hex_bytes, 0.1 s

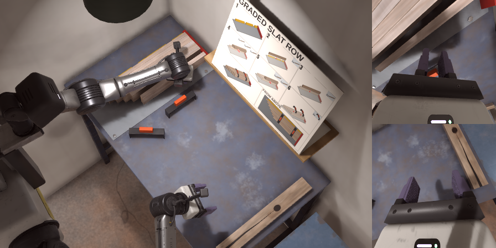R 16 1654 500, 72 62 31, 40 0 -92, 72. L -69 1706 988, 3 96 27, 99 0 -11, 23. Camera 1800, -3 91 42, 100 3 0

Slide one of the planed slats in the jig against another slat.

81278B81682C8007DE3AB85177781780F8007CBC04
